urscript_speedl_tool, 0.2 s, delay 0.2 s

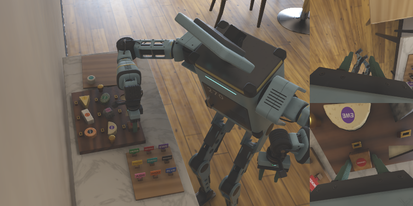R -90 1404 1358, -1 100 0, -24 0 97, 62. L 450 1259 939, 0 100 0, -99 0 16, 48. Base. Camera 1441, 1 68 73, 100 -1 0

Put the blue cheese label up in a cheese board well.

speedl(in_tool([-0.006, 0.067, -0.166, 0.00, 0.00, 0.13]), a=5) # right
rq_move(119) # right
speedl(in_tool([0.000, 0.000, 0.000, 0.00, 0.00, 0.00]), a=5) # left
rq_move(144) # left
set_base([0.000, 0.000, 0.00])
